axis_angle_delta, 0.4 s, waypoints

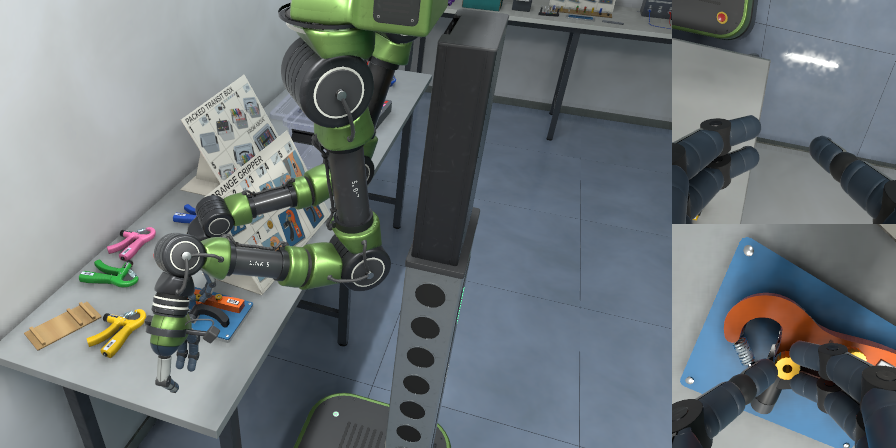R 449 116 55, -3 -2 -100, -83 -56 3, 8, tips 0 -13 145, 12 13 146, -12 11 147. L 276 451 198, 0 -2 -100, -11 99 -2, 33, tips 0 26 146, 12 -24 146, -12 -24 146. Base. Camera -203 1043 1035, 25 -78 -57, -95 -32 3

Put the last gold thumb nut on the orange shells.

right position: 0.0 0.0 -0.3; rotation: 0.08 -0.09 -0.99 5.5; gripper: 0.0; thumb: 0.0 0.9 -0.3; index: 0.0 -0.6 -0.3; middle: 0.0 -0.7 -0.3
left position: 0.0 -0.1 0.0; rotation: 0.05 0.45 -0.89 0.5; gripper: 3.2; thumb: 0.0 0.0 -0.1; index: 0.0 0.0 0.0; middle: 0.0 0.0 0.0
base: 0.0 0.0 0.0
